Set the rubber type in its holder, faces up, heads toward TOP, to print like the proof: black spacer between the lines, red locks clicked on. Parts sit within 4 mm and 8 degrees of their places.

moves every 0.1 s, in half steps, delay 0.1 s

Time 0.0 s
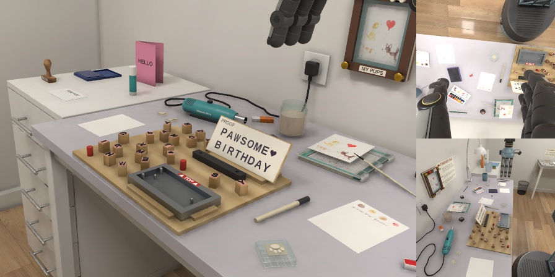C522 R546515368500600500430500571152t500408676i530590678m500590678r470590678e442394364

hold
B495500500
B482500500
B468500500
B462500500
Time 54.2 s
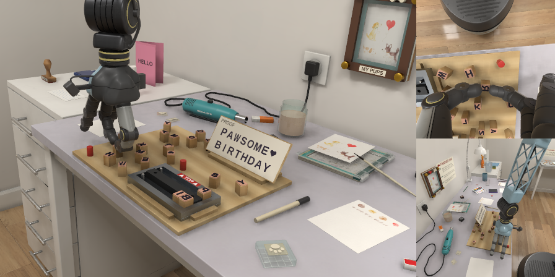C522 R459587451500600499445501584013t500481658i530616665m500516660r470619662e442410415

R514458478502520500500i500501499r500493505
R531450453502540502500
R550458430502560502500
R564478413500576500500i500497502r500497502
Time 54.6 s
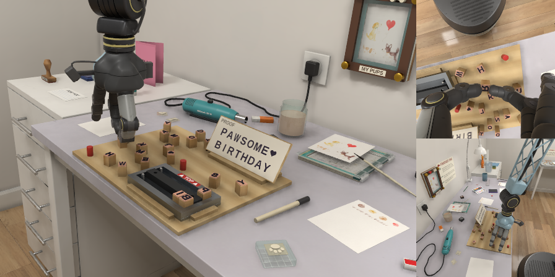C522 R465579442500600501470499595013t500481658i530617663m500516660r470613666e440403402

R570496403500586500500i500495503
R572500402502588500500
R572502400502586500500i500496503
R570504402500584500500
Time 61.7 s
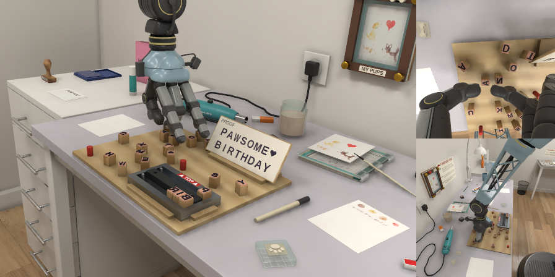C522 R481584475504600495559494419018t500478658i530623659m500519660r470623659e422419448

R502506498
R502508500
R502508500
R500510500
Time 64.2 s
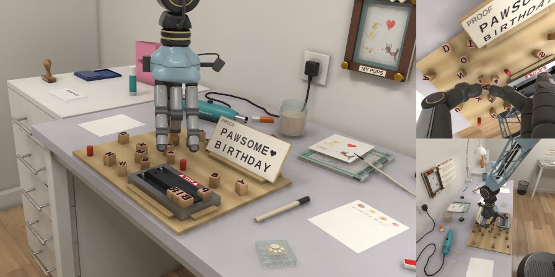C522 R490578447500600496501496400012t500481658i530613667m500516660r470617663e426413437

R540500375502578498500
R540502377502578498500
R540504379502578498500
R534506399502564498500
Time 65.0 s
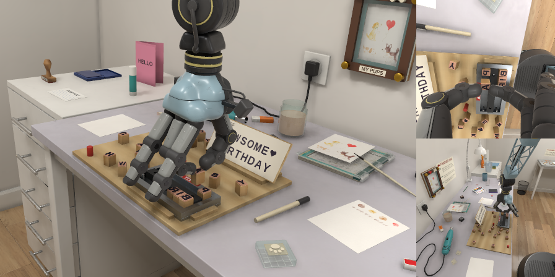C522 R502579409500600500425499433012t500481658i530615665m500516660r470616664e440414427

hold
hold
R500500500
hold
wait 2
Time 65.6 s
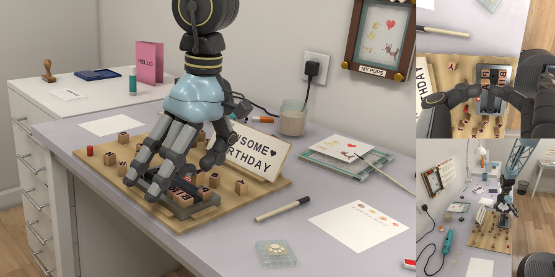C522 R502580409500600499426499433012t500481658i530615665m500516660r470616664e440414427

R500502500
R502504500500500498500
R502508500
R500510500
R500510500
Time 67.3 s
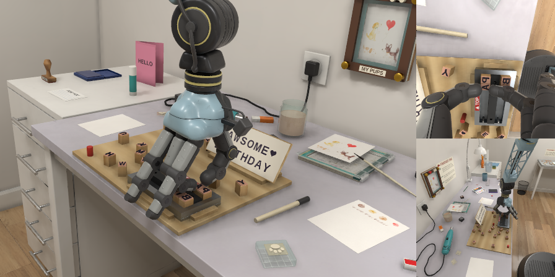C522 R503587408501600499426500433012t500481658i530615665m500516660r470616664e446418425

Re500502498
hold
hold
Rt500502498m500497499
Rt500501499i500501499m500499499
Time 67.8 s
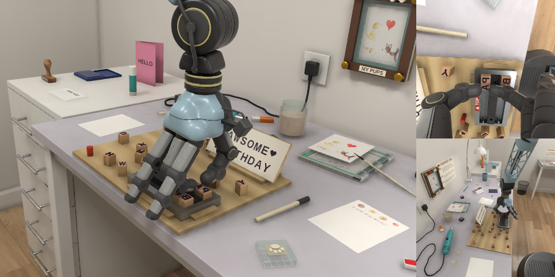C522 R503587408501600499426500433012t500481658i530615665m500516660r470616664e446418425

Rt500499500i500501500m500501500
hold
Ri500501499m500501500
Rt500498500i500505496m500503500r500504497
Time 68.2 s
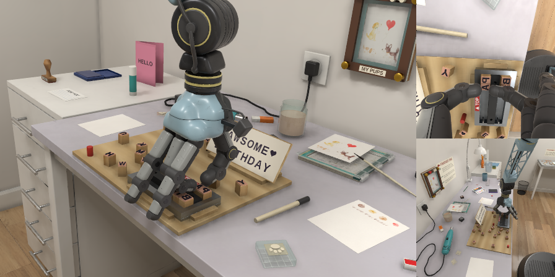C522 R503587408501600499426500433014t500480658i530615665m500517660r470616664e446418425

Ri500507495r500506495
Ri500507494
Ri500505496r500505495
R493490503502496500500i500504497
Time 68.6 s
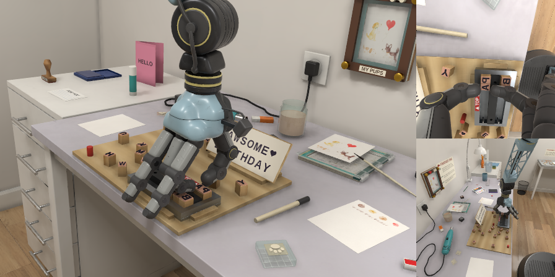C522 R503587408501600499426500433018t500479658i530621661m500519660r470622660e446418425

R487474506502490500500i500505496r500504497
R464472517500474500500r500503497
R436484535498456500500i500501499r500504496
R415494549498442500500
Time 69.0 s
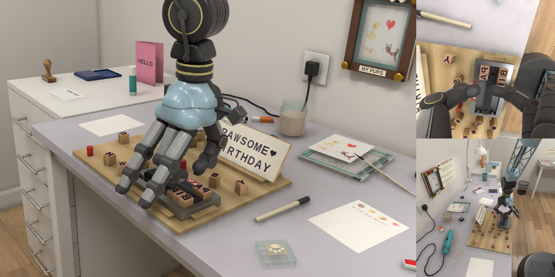C522 R495582412501600500440500420018t500478658i530624658m500519660r470623658e439412423

R404498555500432500500
R400502556500430502500i500502498
R402504554500430502500
R416506547500440500500
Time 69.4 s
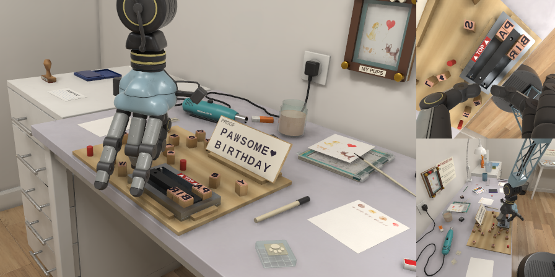C522 R474583424501600499488500401018t500478658i530623659m500519660r470624657e430406422

R436510535500454500500
R463508521502474502500
R484506509502490502500i500503497
hold
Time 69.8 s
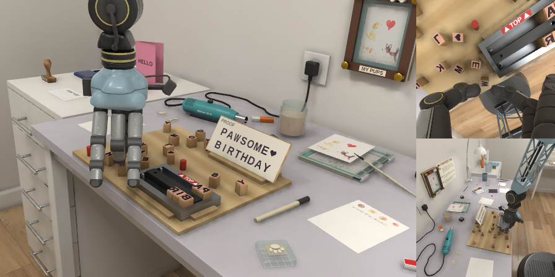C522 R465584430501600500511500401018t500478658i530623659m500519660r470624657e428405423

hold
hold
hold
hold
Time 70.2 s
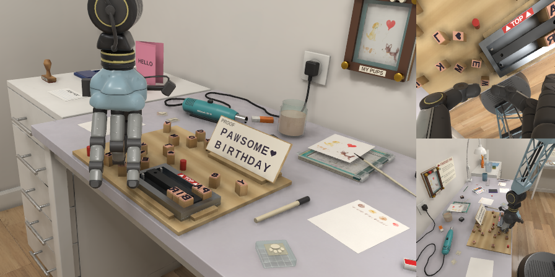C522 R465584429501600500511500401018t500478658i530622659m500519660r470624657e429405422

R500502500
R500504500
R500508500
R500508500
R500508500
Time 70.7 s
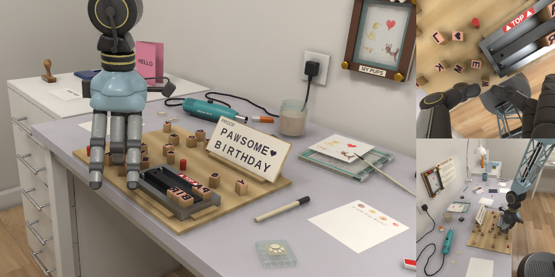C522 R465586429500600500511500401018t500478658i530622659m500519660r470624657e430406422

R500510500500500502500
R500510500
R500510500
R500508500
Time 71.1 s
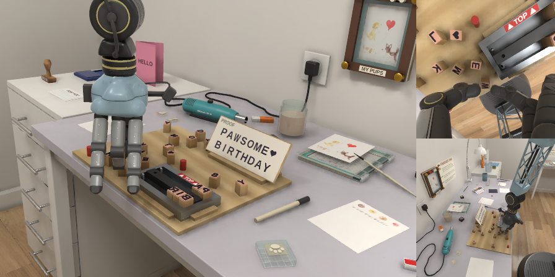C522 R465588430500600500511500401018t500478658i530622659m500519660r470624657e432407423

R500506500
hold
hold
Rt500501500i500502498m500499500
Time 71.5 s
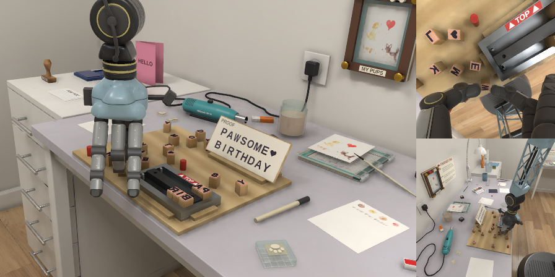C522 R465589430500600500511500401018t500478658i530622659m500519660r470624657e433408423

Rt500504500m500496500
Rt500505500m500495500
Rt500505500m500495500
Rt500500499m500499499
R500500500t500501498i500501499m500497498r500496503
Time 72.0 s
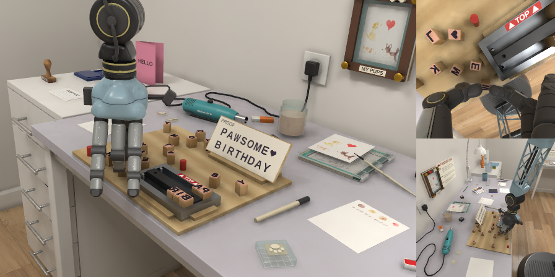C522 R465589430500600500511500401013t500481658i530621660m500517660r470623658e433408423

Ri500499501r500494505
R502486498500502500500t500502499i500498502m500496499r500494505
R509468496500506500500i500498502r500495504
R527454485500522500500i500498502r500494504
R552450473498540500500r500494504
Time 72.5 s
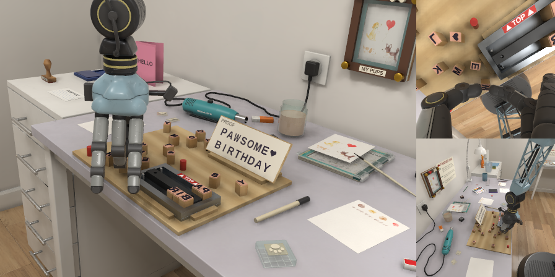C522 R466584429500600500507500400012t500481658i530619662m500516660r470617663e428404422

R576464464498558500500
R590486456498568500500
R597500452498574500500i500499500m500497498r500498502
R597504454498574500500
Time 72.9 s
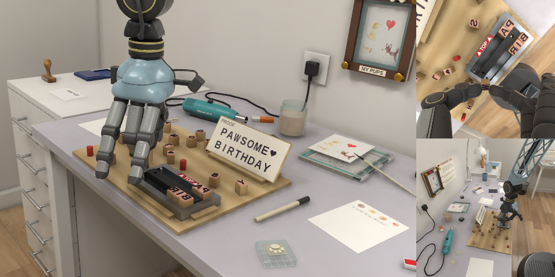C522 R483578420500600499462499407012t500481658i530617664m500516661r470612666e430407425

R581506461498562500500i500498502
R563508469498546500500i500495504
R536506481500528500500
R514504492i500499500
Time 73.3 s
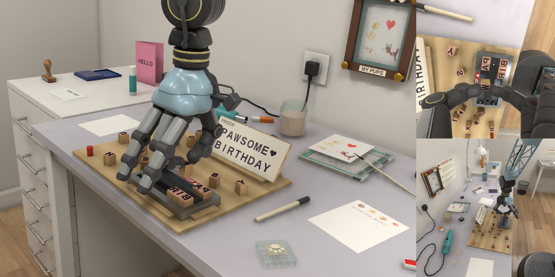C522 R499579412499600499427498431012t500481658i530613666m500516660r470611668e437414429

hold
R500500500498500498500i500499500
hold
hold
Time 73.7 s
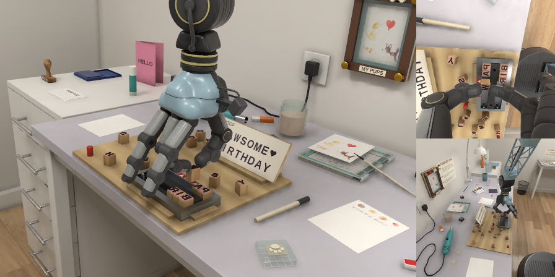C522 R500579412499600498426498433012t500481658i530612667m500516660r470611668e437414430

R500500500
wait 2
R500502500
R500506500
R502508500500498502500
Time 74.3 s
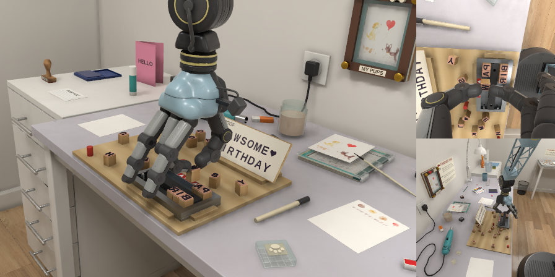C522 R500580412499600498426498433012t500481658i530611667m500516660r470611668e438415430

R502510500
R500510500
R500510500
R500510500
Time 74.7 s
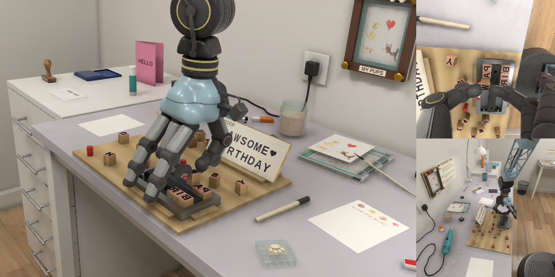C522 R500583412498600498426498432012t500481658i530611667m500516660r470611668e439416430

R500510500
R498506500
R498504498
R499504496
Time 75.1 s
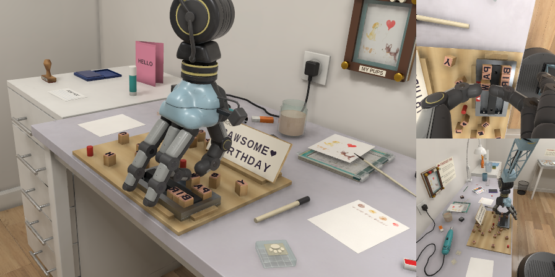C522 R500584412498600498426498433012t500481658i530611667m500516660r470611668e441417430

R501508496
R500510498
R502510500
R502508500
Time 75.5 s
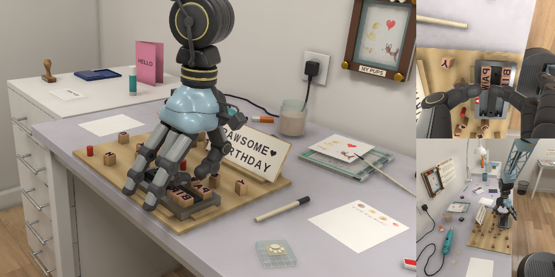C522 R500586411498600498426498433012t500481658i530611667m500516660r470611668e442418430

R500508500
R500506500
hold
hold
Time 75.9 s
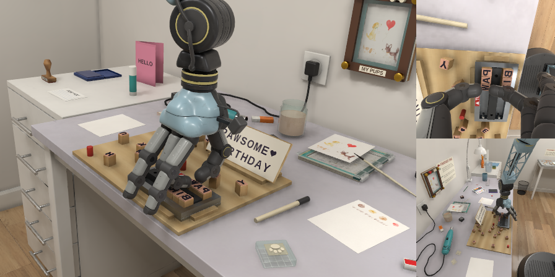C522 R500587411498600498426498432012t500481658i530611667m500516660r470611668e443419430

Rt500501499m500498499
Rt500501500m500499500
Rt500499500m500501500
hold
Rt500498500m500502500
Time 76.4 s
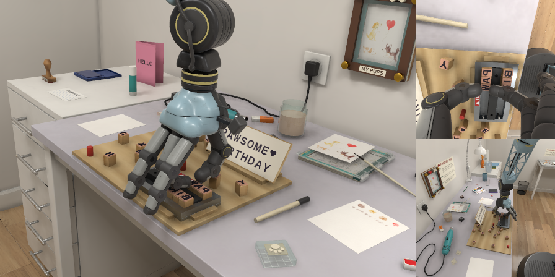C522 R500587411498600498426498433013t500481658i530611667m500517660r470611668e443419430

Rt500498500
Rt500498500i500503498m500502500r500503498
Ri500508494r500508494
R500496500i500510493r500510492
R500482500i500509493r500509493
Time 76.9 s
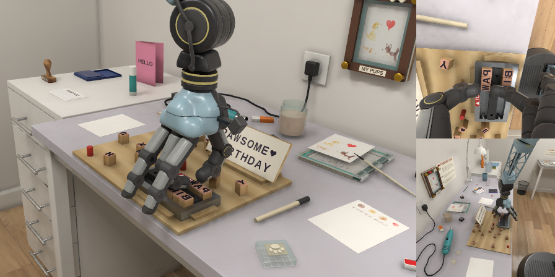C522 R500587411498600498426498433018t500478658i530618662m500519660r470617663e443419430

R505474505498494500500i500506495r500506495
R520480524498478502500r500504497
R536494544497462504500i500502498
R545504552495452503500r500501499
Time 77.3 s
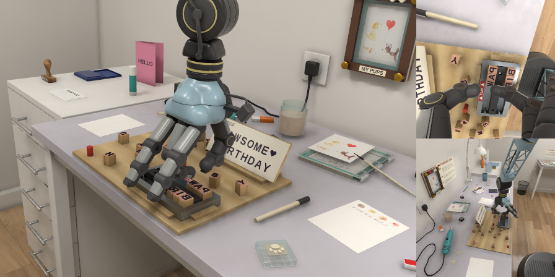C522 R506583417497600496441495419018t500478658i530624657m500519660r470625657e441419433

R542508547496454501500
R525506529498474500500
R508504510500492500500i500501500
hold
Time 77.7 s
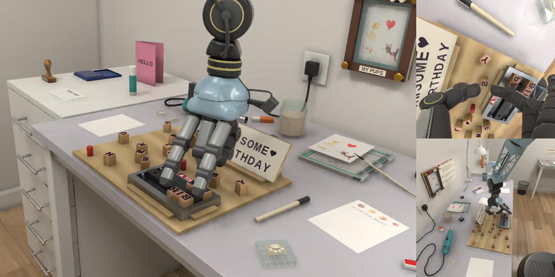C522 R510584422498600493456493410018t500478658i530625657m500519660r470624657e442423436

hold
hold
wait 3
R498504500
R498506500
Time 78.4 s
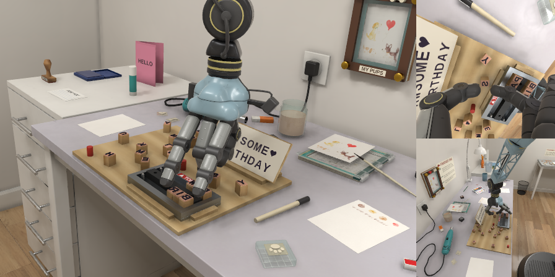C522 R510584422498600494456494411018t500478658i530625657m500519660r470625657e442423436

R500508500
R500508500
R500510500
R500510500
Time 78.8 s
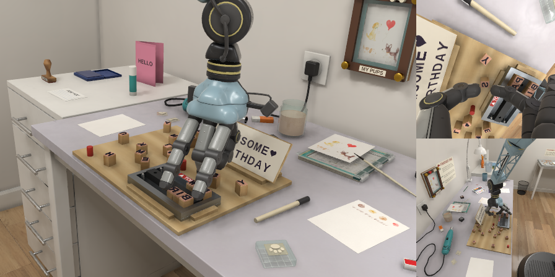C522 R510586423498600494456493411018t500478658i530625657m500519660r470625657e443424436

R500510500
R500510500
hold
hold
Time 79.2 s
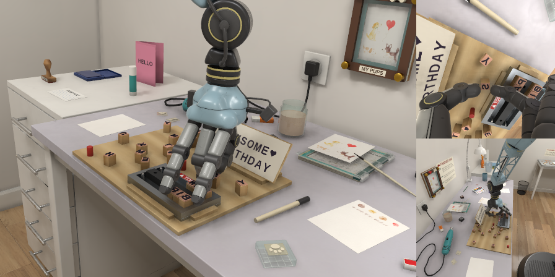C522 R510588423498600494456493411018t500478658i530625657m500519660r470625657e445425436

hold
Rt500503500m500497500
Rt500505500m500495500
Rt500505500m500495500
Rt500504500m500495500
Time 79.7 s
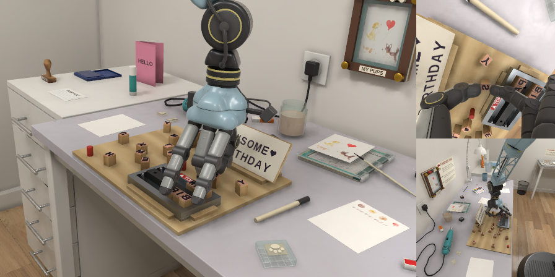C522 R510588423498600494456494411013t500481658i530625657m500517661r470625657e444425436

Rt500500499i500499501m500497498r500499501
Rt500501498i500496503m500496497r500494505
R500496500500502500500i500495505r500493506
R498480498502504500500i500494505m500497498r500492506
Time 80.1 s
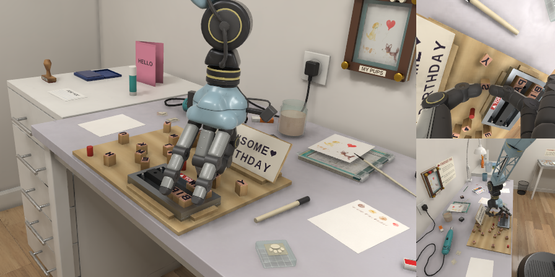C522 R510588423498600494456493411012t500480658i530622659m500516660r470621660e444425436

R491462494502508498500i500493506r500492506
R478450486502516498500
R465452479502526498500
R458474474505536497500i500501499r500497502
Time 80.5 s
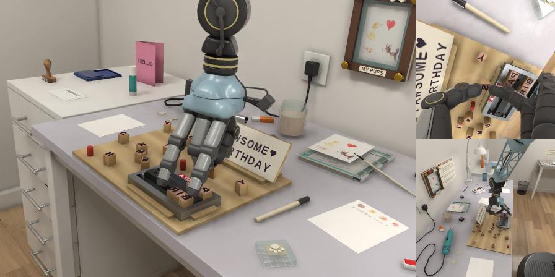C522 R507580421498600496447496415013t500480658i530615665m500516660r470613666e438417433

R455496471505538497500
R462506476504530499500
R474506485502520498500i500499501
R487506491500510500500
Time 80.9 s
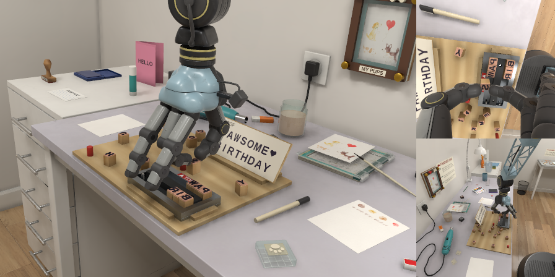C522 R498579415500600500428500431013t500480658i530617664m500516660r470611668e435413429

R494504497500504500500
R500502500i500501499
hold
hold
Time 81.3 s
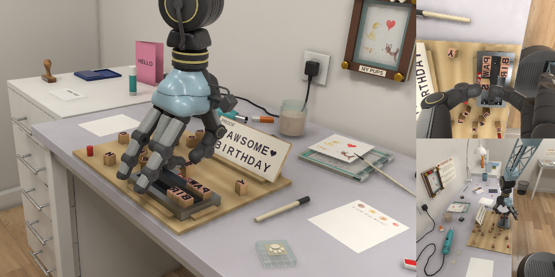C522 R497579415501600500426500433013t500480658i530615665m500516660r470611668e435413429

hold
hold
R500502500
R498506500
R498510498
